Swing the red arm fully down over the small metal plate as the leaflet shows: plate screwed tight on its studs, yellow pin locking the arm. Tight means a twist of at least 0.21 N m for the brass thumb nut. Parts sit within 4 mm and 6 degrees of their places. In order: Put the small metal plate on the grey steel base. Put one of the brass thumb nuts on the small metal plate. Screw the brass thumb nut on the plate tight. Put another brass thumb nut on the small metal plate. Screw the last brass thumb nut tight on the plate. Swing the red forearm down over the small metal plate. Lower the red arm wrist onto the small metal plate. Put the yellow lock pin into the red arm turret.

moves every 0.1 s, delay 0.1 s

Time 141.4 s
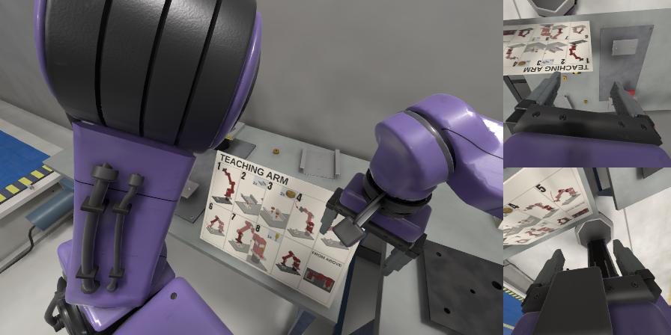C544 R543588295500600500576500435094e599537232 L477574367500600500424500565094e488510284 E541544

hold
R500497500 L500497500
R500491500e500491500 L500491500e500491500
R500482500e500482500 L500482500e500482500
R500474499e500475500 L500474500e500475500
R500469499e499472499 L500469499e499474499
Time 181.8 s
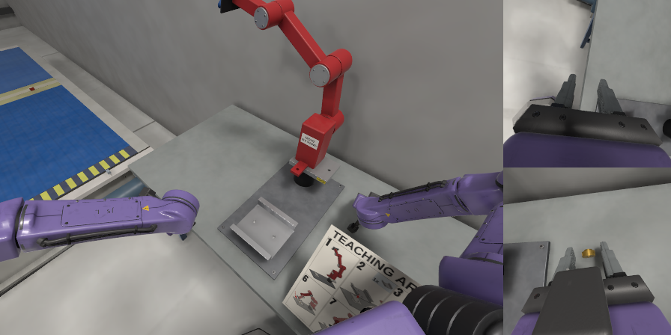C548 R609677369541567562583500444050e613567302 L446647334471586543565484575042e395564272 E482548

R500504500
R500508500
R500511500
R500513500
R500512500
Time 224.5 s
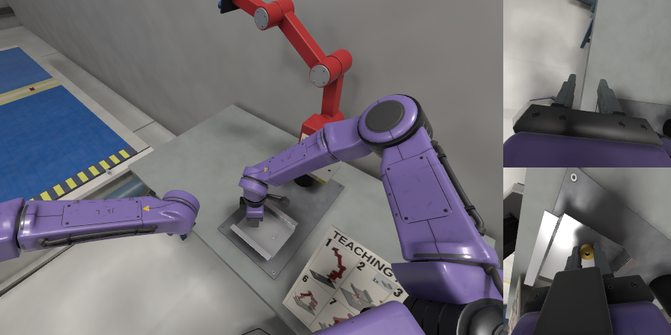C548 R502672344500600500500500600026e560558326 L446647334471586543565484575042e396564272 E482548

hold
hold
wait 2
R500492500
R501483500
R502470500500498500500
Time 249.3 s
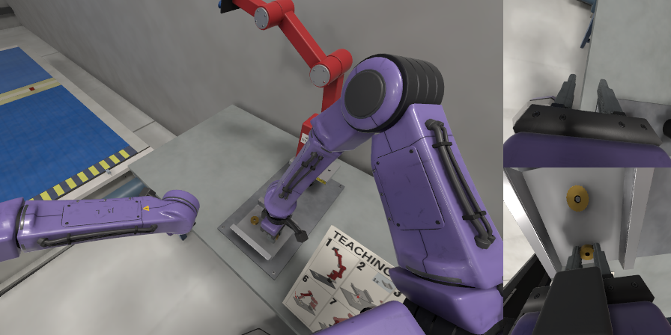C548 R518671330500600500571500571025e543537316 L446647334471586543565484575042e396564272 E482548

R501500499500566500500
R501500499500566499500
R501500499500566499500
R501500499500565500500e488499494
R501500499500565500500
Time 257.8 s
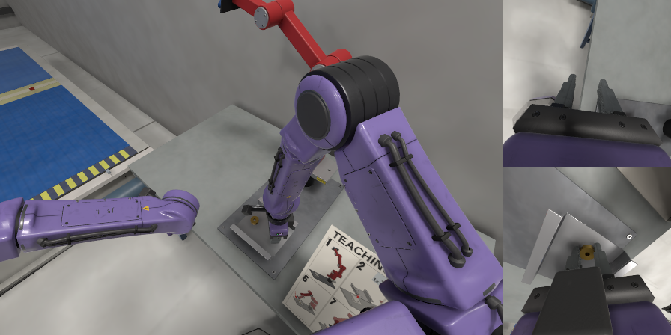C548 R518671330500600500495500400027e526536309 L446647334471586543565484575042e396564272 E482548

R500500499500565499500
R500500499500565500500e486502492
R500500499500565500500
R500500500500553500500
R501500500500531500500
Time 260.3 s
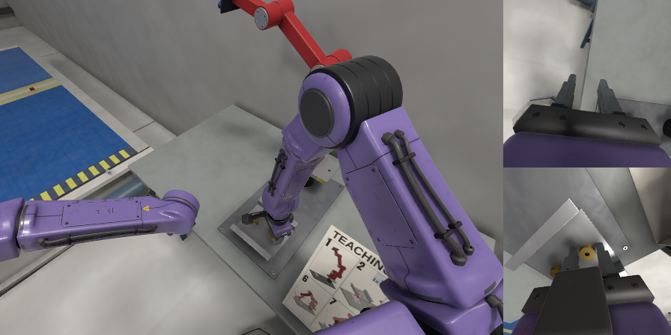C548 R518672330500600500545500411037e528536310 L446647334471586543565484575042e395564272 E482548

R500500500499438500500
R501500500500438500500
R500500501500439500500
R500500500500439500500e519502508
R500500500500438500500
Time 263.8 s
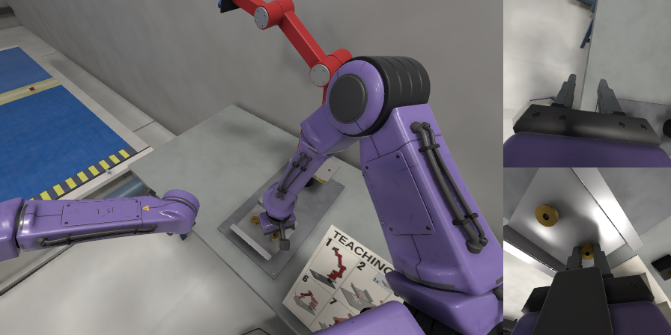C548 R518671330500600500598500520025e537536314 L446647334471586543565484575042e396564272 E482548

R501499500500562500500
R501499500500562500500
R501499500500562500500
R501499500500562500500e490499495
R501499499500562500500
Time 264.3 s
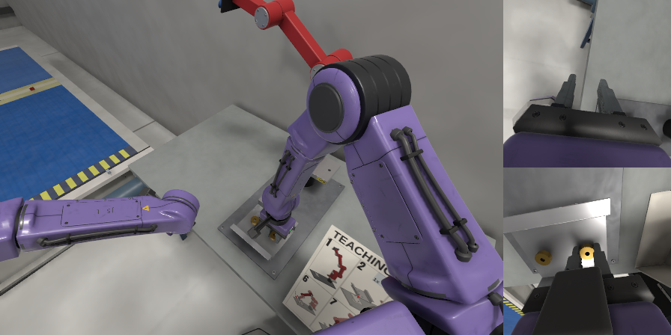C548 R518671330500600500570500429025e530536311 L446647334471586543565484575042e396564272 E482548

R501499499500562500500
R501499499500562500500
R501499499500562500500
R501499499500562500500
R501499499500562500500e488501493
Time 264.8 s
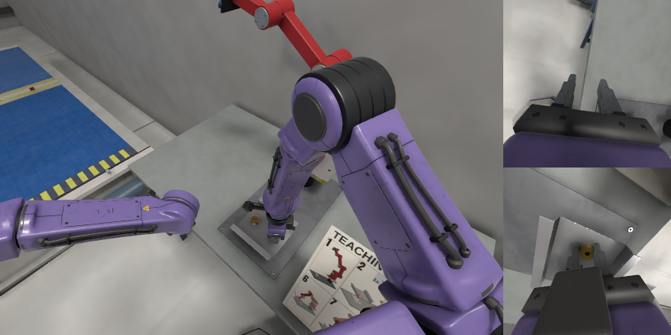C548 R518672330500600500479500402025e525536308 L446647334471586543565484575042e396564272 E482548

R501499499500563500500
R501499499500564500500
R500499500500560500500
R500499500500542500500
hold
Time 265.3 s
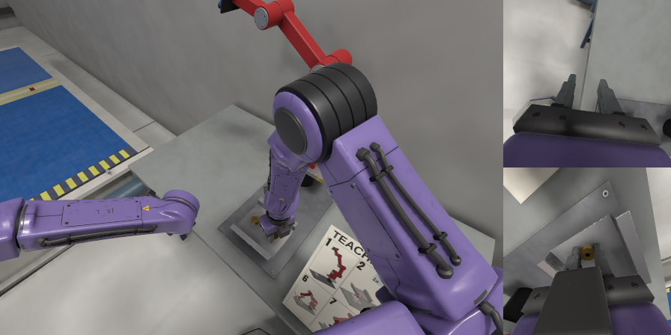C548 R518672330500600500408500462027e519537305 L446647334471586543565484575042e396564273 E482548

hold
hold
hold
R501500500500501500517
hold
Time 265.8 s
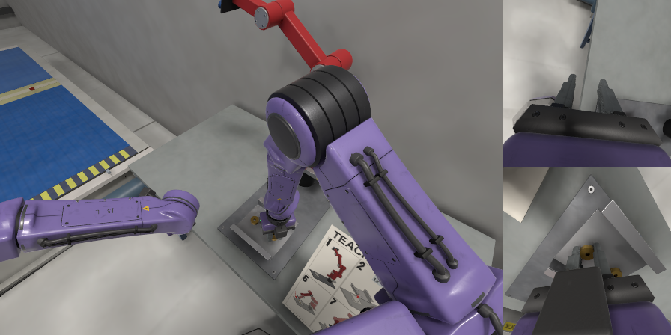C548 R518672330500600500402500478025e518537304 L446647334472586543565484575042e396564272 E482548

R500500500
hold
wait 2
R500493500500497500500 L497499502
R500485500500493500500 L494497506
R500472501501487500500e506477485 L487495511
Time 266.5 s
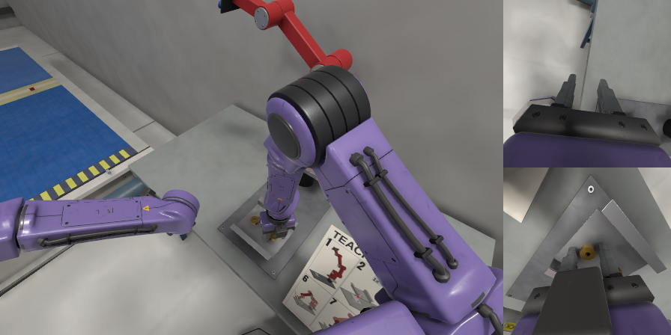C548 R518671330500600500402500478042e518536303 L446647334471586543565484575042e395564272 E482548

R499462503503484500538e512469480 L482493515
R499457511509484500500e516465477 L477491519
R497457520517488502500 L475490522
R495461532527493504500 L474490523
R494464541534499506500 L474490523e493501494
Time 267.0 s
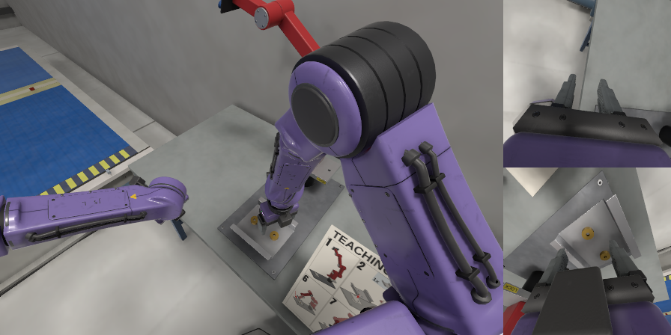C548 R518655334498599511409503458080e523523295 L438644341472586543565484575042e393564270 E482548

R495465545538503506500e533485502 L476491522e494502495
R495464546538506506500e528493507 L478492520e495502496
R496464545537508506500e513499506 L483494515e497501497
R496463545535509506500e501504507 L488495510e498501498
R496462544533509505500e493508507 L493497505
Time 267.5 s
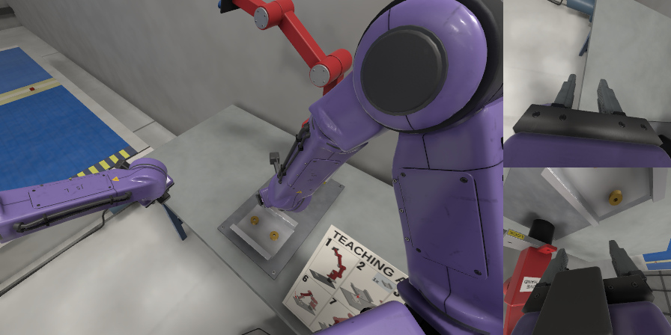C548 R515638353492578562407516467080e535517294 L427640350472586542564484575042e390564268 E482548

R496462543531510504500e490510509
R497463542529511502500e486512508
R498464541526512501500e486513508
R498464540523513499500e487513508
R498465538520513497500e491513509 L500500500
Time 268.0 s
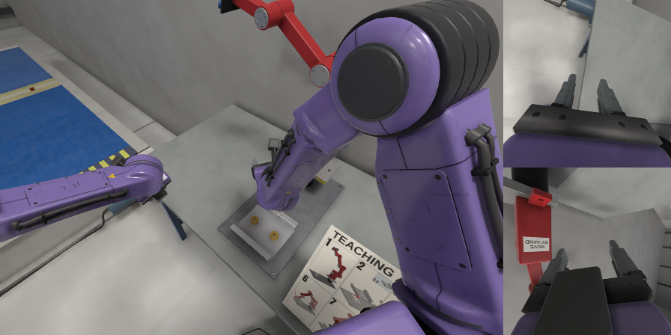C548 R513621373501541591403521491080e531521297 L425639352471586543565484575042e390564267 E482548

R499465537517513495500e493512509
R500465536514513493500e491511506
R503463534511513491500e495508506
R506461530508513489500e497505504
R511459524506512487500
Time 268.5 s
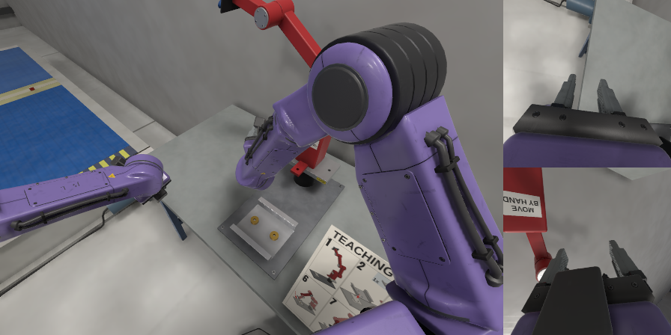C548 R513605390522516596406529517080e528525300 L425639352471586543565484575042e390564267 E482548

R514457520504511484500
R515455518502510482500e500496496
R515455517500510480500e503496498
R516455518499509478500
R516455518498508476500
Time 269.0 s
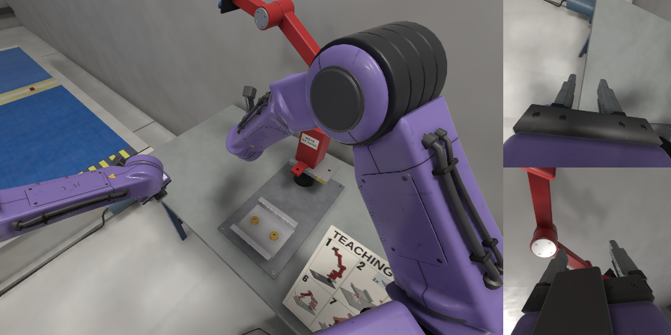C548 R519586400541502591420550535080e528525300 L425639352471586543565484575042e390565268 E482548

R515455518497506475500e503496497
R514455518496505475500e507496499
R516460522495503477500
R517466526496502481500
R520476532498501488500
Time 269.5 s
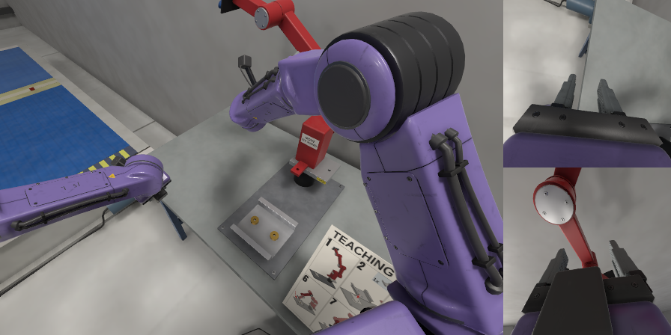C548 R526565409548489587449577538080e529523299 L425639352471586543565484575042e390564267 E482548

R521485536499500494500
R520491536
R518494532500499499500
R514496524
R510498518
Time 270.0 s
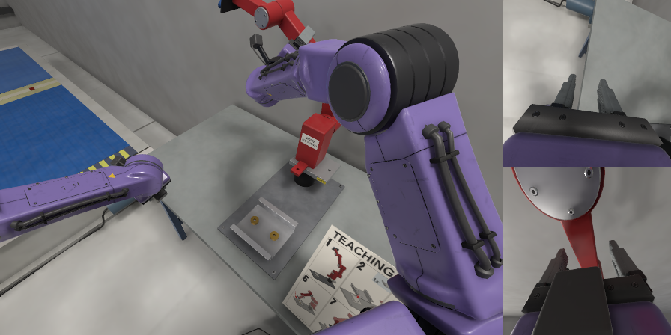C548 R534557424548486587458583537080e534527306 L425639352471586543565484575042e390564267 E482548

R506499512
R503499507
hold
R501500501
hold
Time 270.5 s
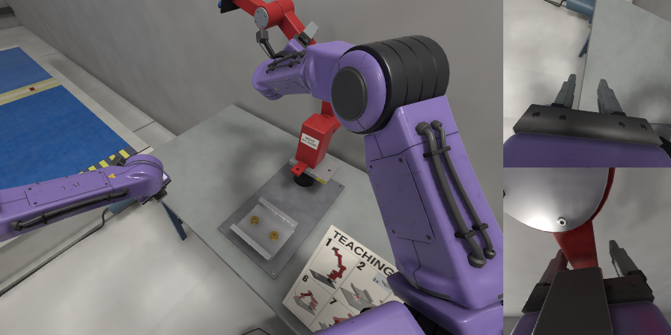C548 R537557430547485587458583537080e536530310 L425639352471586543565484575042e390564267 E482548

hold
hold
R499499499
R499497499
hold
R500497499
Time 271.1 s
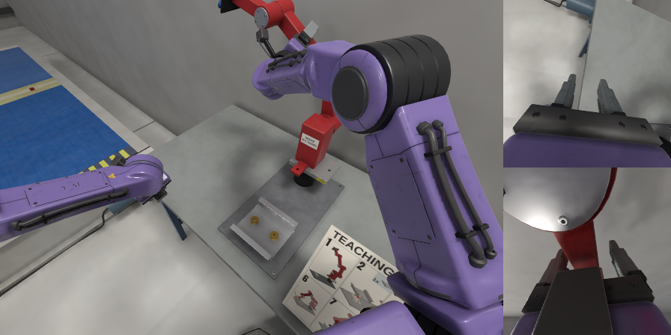C548 R537556430547485587458583537080e537530309 L425639352471586543565484575042e390564267 E482548

hold
R500499500500500500460
R500500500500500500460
R500500500500500500460
R500500499500500500490
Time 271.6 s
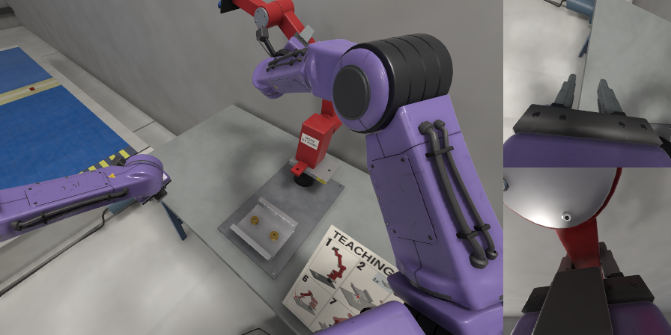C548 R537556430547485587458583537044e537530309 L425639352471586543565484575042e390564267 E482548

R500500499500500500490
R500500499500500500490
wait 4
R498500498500498500500
R495500496500495500500
R490500492500489500500
R485500489500484500500
R483500485500481500500
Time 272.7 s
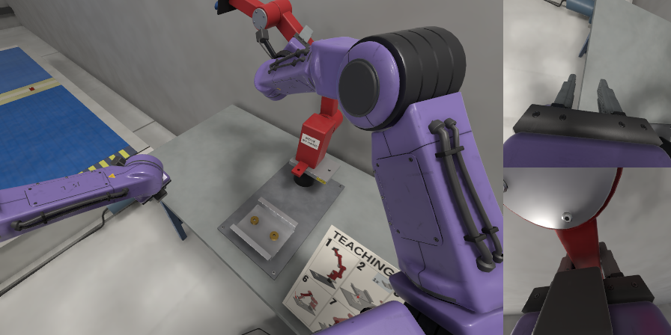C548 R535556428540485590456583533045e537528308 L425639351471586543565484575042e390564267 E482548

R483500483499480500500
R484500482499481500500e515480483
R485500481499481500500e517482484
R486500480499481500500e521484485
R487500479499480500500e526485487
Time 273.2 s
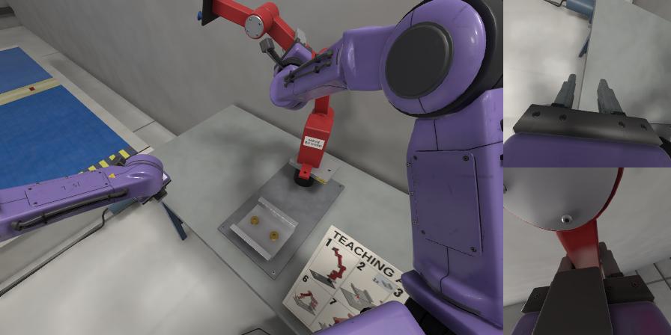C548 R528556421510484598448583518045e544519301 L425639351471586543565484575042e390564267 E482548

R489500478499480500500e529487488
R490500478498480500500
R492500477498481500500
R493500477498481500500
R494500476499480500500
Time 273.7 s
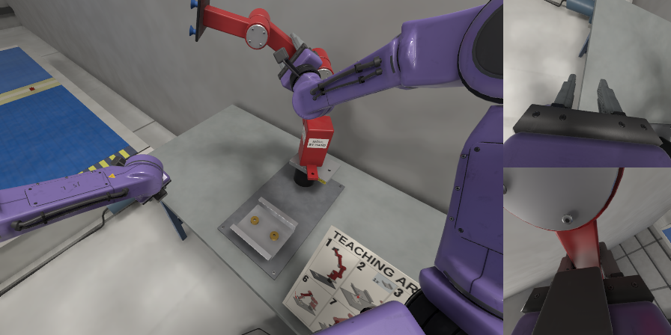C548 R523556412478485596444583501045e558514296 L425640351472586543565484575042e390564267 E482548

R496500476499480500500
R497499475499480500500
R499499476499481500500e541506490
R501499476499481500500
R502499475499481500500
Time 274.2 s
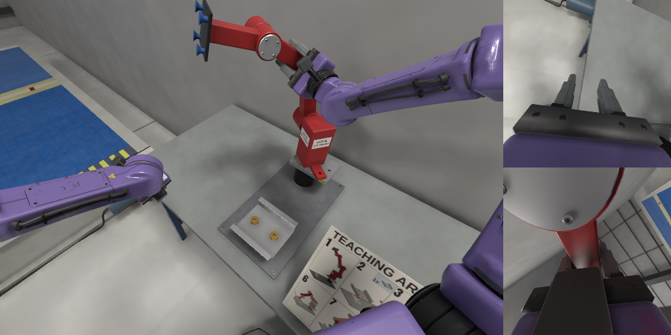C548 R521556401449485585447583483045e577515293 L425639351471586543565484575042e390564267 E482548

R504499475499480500500
R505499476499480500500
R507499477500481500500
R508499478500481500500
R509499479500481500500
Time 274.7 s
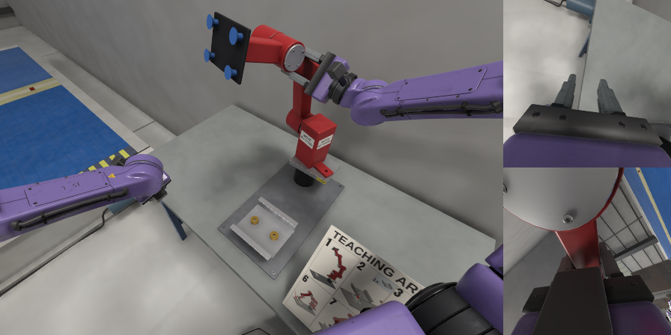C548 R523556390425485565455583467045e594521289 L425639351471586543565484575042e390564267 E482548

R510499480500483500500
R509499485500487500500
R507499489500491500500e498498500
R504499494500495500500
R503499497
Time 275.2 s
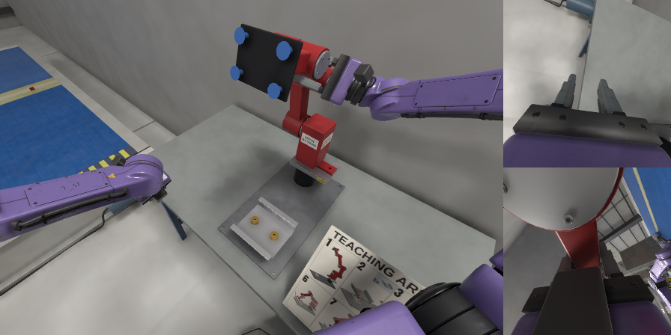C548 R526556383413485546464583458045e598524288 L425639351472586543565484575042e390564267 E482548

hold
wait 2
R502500497500499500500e493495500
R499502494501498498500e491493500
R495506489503499496500e491492498
R487513481508500493500e496495496
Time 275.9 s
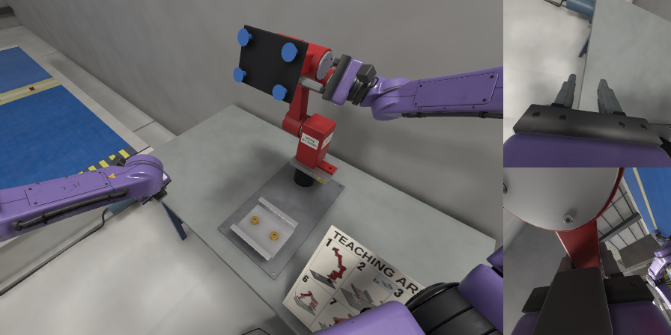C548 R526556383412485545465583458045e596522288 L425640351471586543565484575042e390564267 E482548

R479520473510500490500e500497494
R474525468512501489500
R472529466512501489500
R473532467512500489500
R474535468512500488500
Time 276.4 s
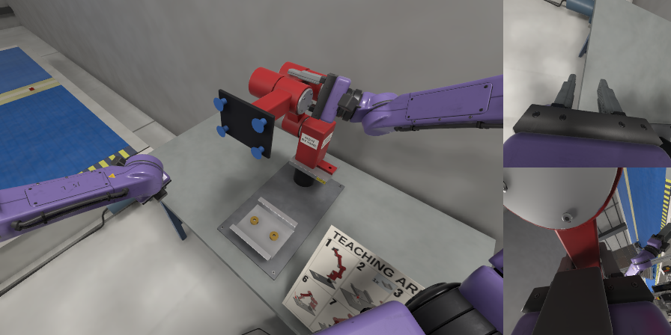C548 R518564373410491543478594475045e596521287 L425639351471586543565484575042e390564267 E482548

R475537470512500488500
R476539472512500489500
R478539476511500489500
R481537478510499490500e503515517
R484533482508499492500
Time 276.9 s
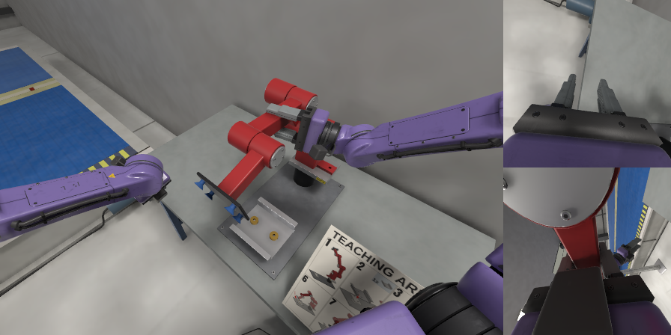C548 R508581362410499544498600498045e597524291 L425639351471586543565484575042e389564267 E482548

R488527485506499493500
R491520489503499496500
R493513492501499498500
R495508494
R496504495
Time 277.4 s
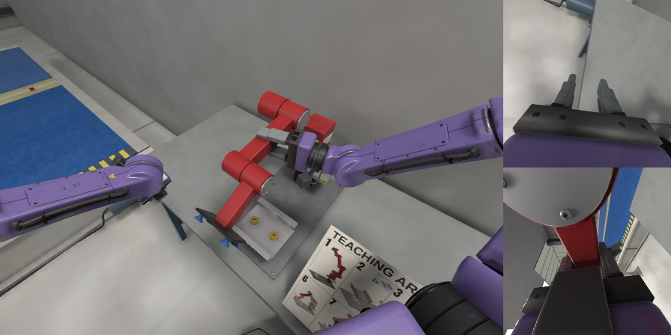C548 R504592358410503544509599511045e597529296 L425640351471586543565484575042e390564267 E482548

hold
R497501496497499501500
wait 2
R496502496
R496504495498499500500
R496507495499499499500
R495509495501499498500
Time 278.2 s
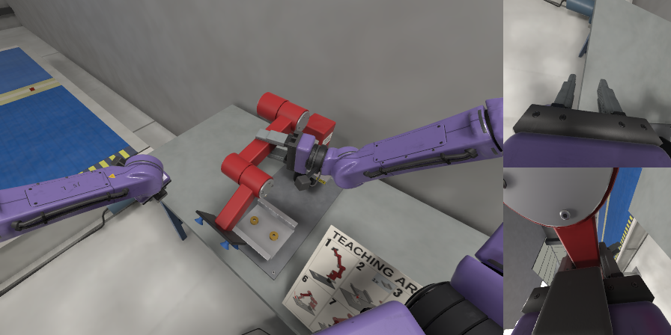C548 R504593357410503544510599512045e597530296 L425639351471586543565484575042e389564267 E482548

R496511496503499497500
R498512497505499495500
R499516498508499492500
R500517500510499490500
R501518501511499489500
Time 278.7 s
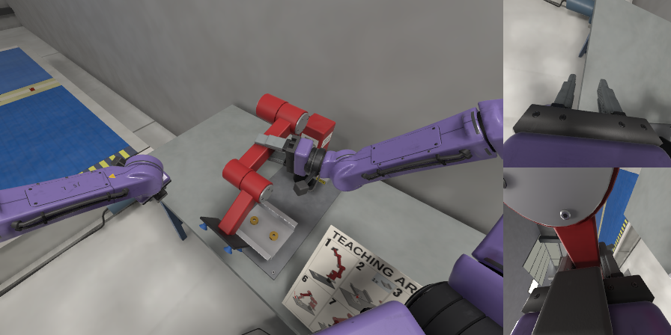C548 R504596358410506544516597520045e596530298 L425640351471586543565484575042e389564267 E482548

R502519502512499488500
R503519504513500488500
R504518505513500487500
R504517505513500488500
R505515506512499489500
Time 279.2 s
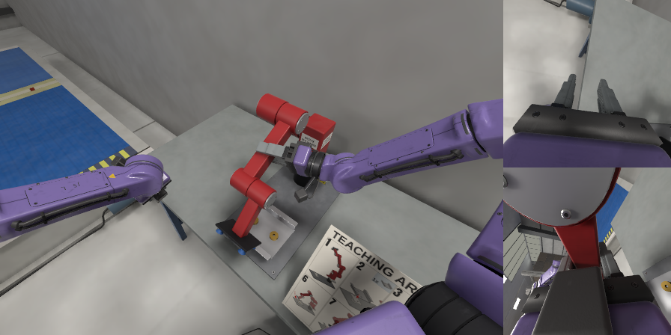C548 R506603360412512546532586538045e595532301 L425639352471586543565484575042e390564267 E482548

R504513505510499490500
R504510505509499491500
R503508503507499493500
R502506502
R501504501503500497500
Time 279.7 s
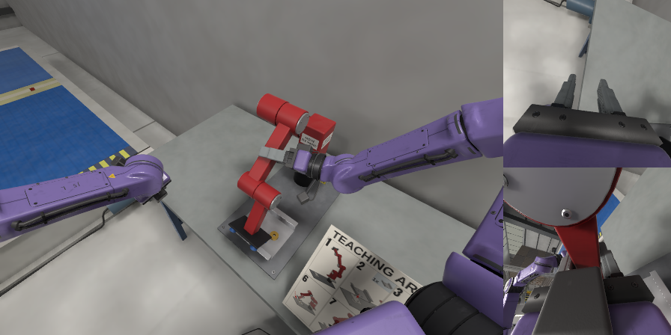C548 R508608362414517548543575550045e594532302 L425639352471586543565484575042e390564267 E482548

R500503501
hold
hold
L508499497499505500530
L519497493497512501500
L536493486495522501500
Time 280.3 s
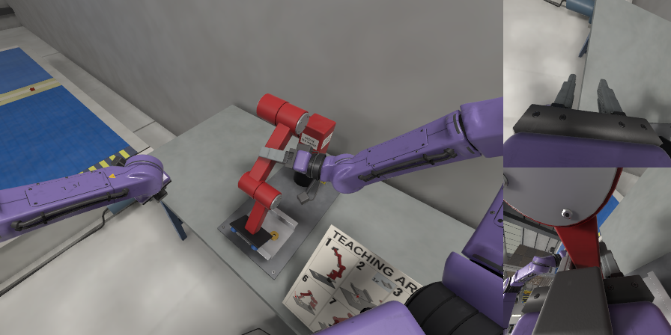C548 R508608363414517548543575550045e594532303 L426639351472586543566485574054e390564268 E482548

L551490480493531502500e501495500
L562487476493539502500e502496501
L567487473493542502500e504497503
L570486472496544502500e506498505
L571486471498545502500e509500508
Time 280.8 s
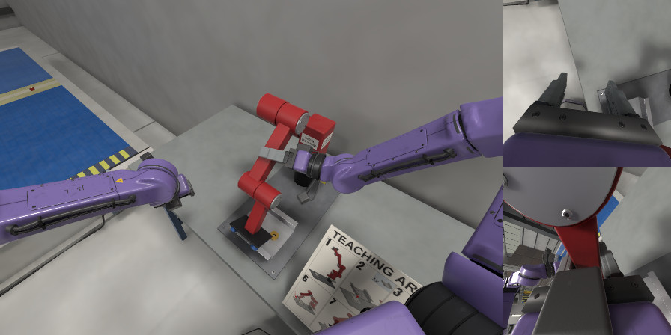C548 R508608363414517548543575550045e594532303 L448635343491589544593492535072e391562268 E482548

L571486471500545502500e511501510
L570486472502545501500e512503511
L569486473504544501500e515504513
Re503503500 L567489474506542500500e517507514
L559499481506534500500e520511516
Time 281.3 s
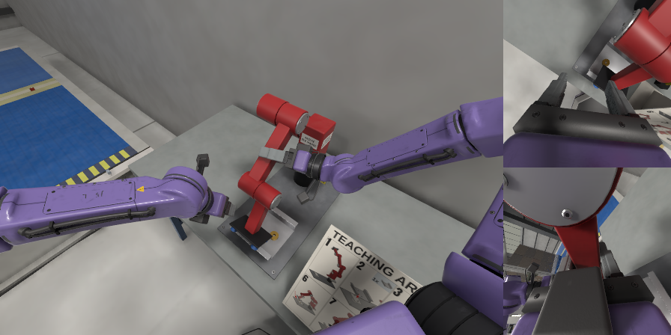C548 R508608363414517548543575550045e594532303 L480628330518589541594497467072e396562273 E482548

L548510491505525499500e521516516
L534523504503515499500e520521515
L524532511e518524513
L516534514e517524511
L512530513
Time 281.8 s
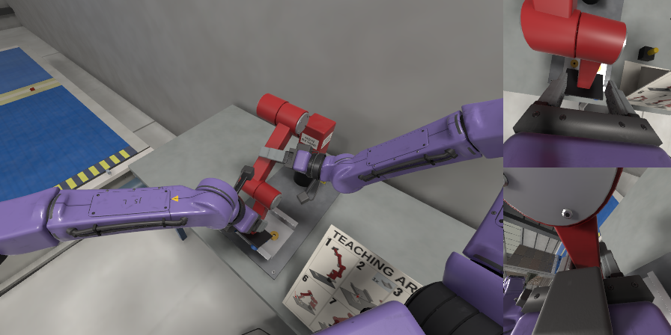C548 R508608363414517548543575550045e595533302 L501633327532587538576500435072e405569280 E482548

L508524511
L506519509
L504512506
L502508504
hold
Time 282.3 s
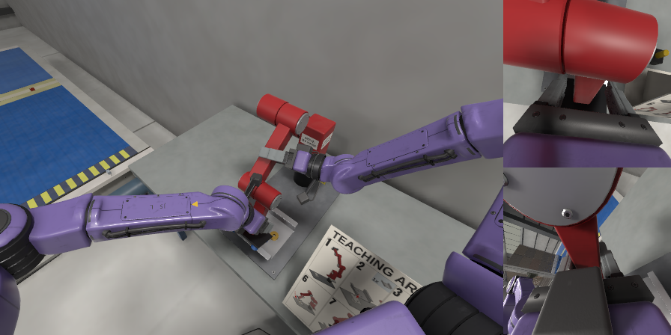C548 R508608363414517548543575550045e595533303 L505644331533587538576500435072e411576283 E482548

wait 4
L500501501
hold
hold
L499500501
hold
hold
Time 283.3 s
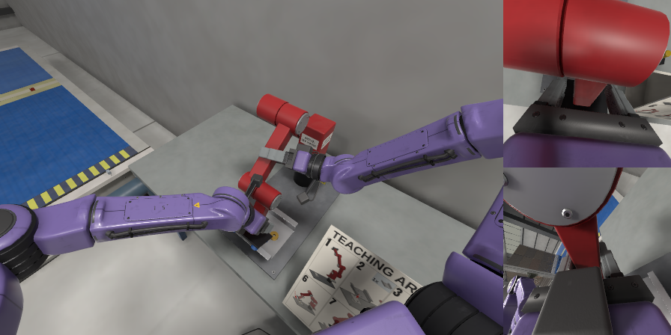C548 R508608363414517548543575550045e595533303 L505645332533587538576500435072e411576283 E482548

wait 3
L499500501
L499500501500501500460
L499500501500501500460
L499500501500500500460
L500500500500500500490
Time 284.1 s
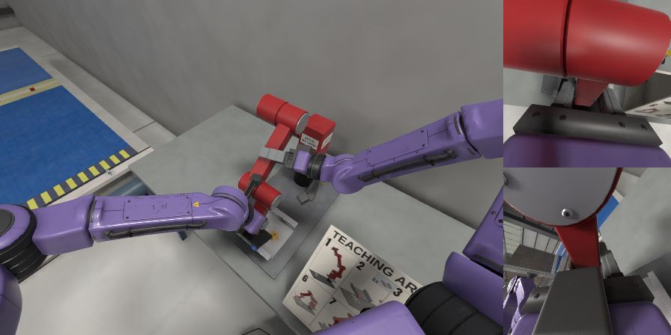C548 R508608363414517548543575550045e595533303 L505645332533587538575500434039e411576283 E482548

L500500500500500500490
L500500501500500500490
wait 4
L501500502502500499500
L502501503504500497500
L505502506507500494500e492512496
L507503508511500491500e490520494
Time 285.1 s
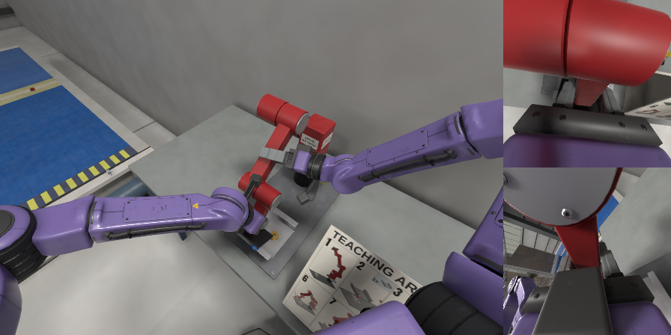C548 R508608363414517548543575550045e595533303 L505645332535585540575500434039e411577283 E482548

L508503510513500489500e491525493
L509502511513500488500e492527492
L510502512514500488500e491530490
L510501512514500488500e493532489
L510500512513501488500e495533488
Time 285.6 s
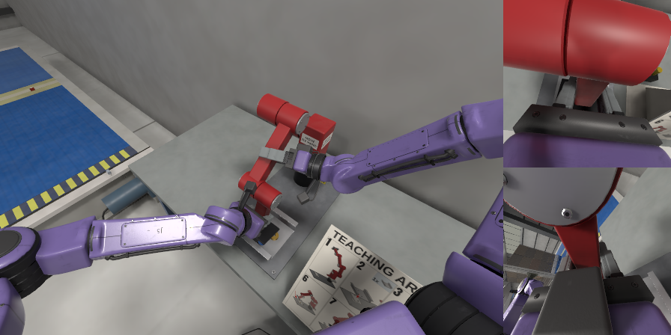C548 R508608363414517548543575550045e595533303 L509646337548568556576500435039e407587279 E482548

L509500511512501489500
L509499510511500491500
L508499509508500493500
L506500507505500496500
L505500506
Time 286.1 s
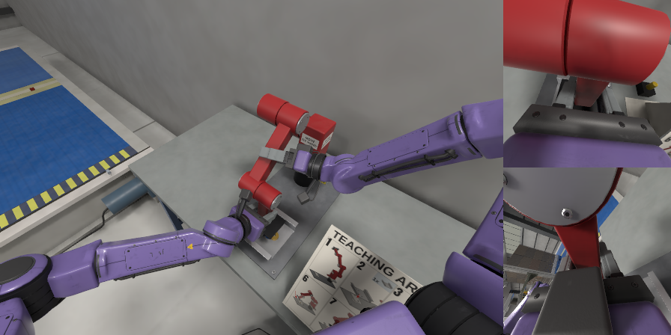C548 R508608363414517548544575550045e595533302 L513646341557549566575500434039e405601274 E482548

hold
hold
R501503501502499498536 L503501504500500500527
hold
hold
hold
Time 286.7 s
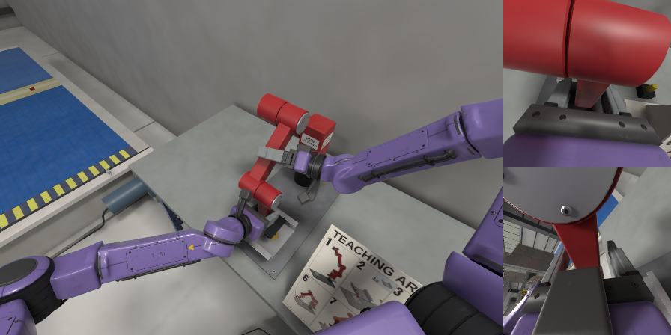C548 R508609363414518548544574551081e595533303 L513645342557548566575500434066e406603274 E482548

hold
hold
hold
R500500500
hold
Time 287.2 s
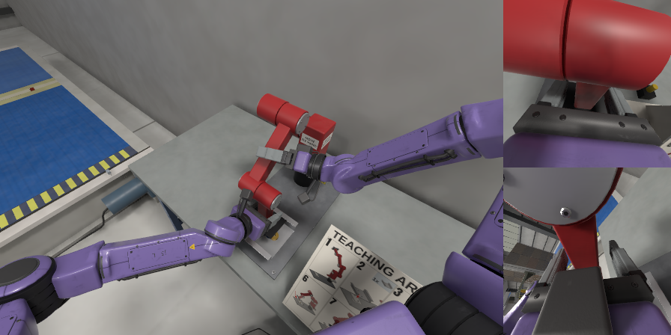C548 R508609363414518548544573552081e595533303 L514646342557548566575500434066e406603274 E482548

hold
hold
hold
hold
R499500500 L500499499
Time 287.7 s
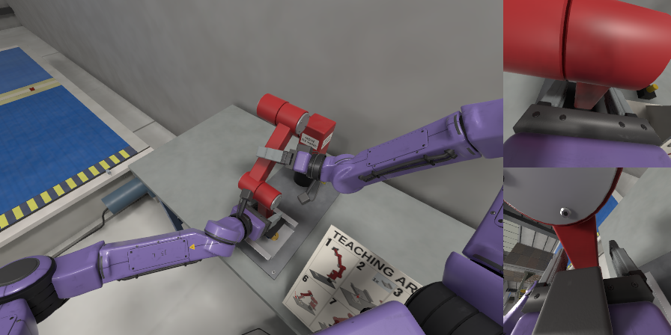C548 R508609363414518548544573552081e595533302 L514646342557548566575500434066e406603274 E482548

hold
hold
L500500500
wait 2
R504498498 L497498497
R510495496 L494495493
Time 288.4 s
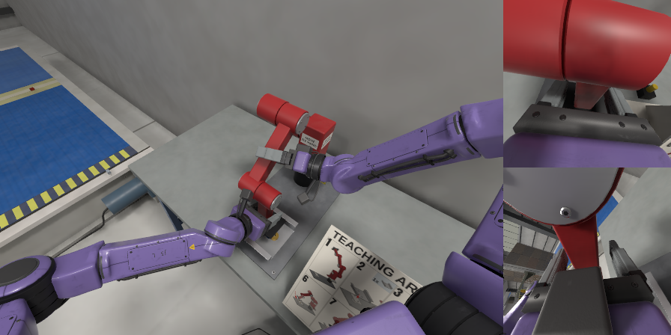C548 R508609363414518548544573552081e594533302 L514646341557548566575500434066e406603273 E482548

R518491494 L488489486
R525488492 L483485479
R531488491501500499500e506484477 L476480474
R535491491501499498500e493477480 L472478471
R541502495503498493500e476474490 L466477472
